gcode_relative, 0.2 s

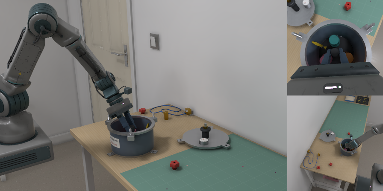R 468 -242 88, 25 -43 -87, -87 -49 0, 27. Camera -119 -1379 645, 48 82 -31, 86 -51 -5

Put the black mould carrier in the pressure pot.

G91 G1 X0.1 Y-0.1 Z-1.0 A0.0 B0.0 C0.0 S45.8
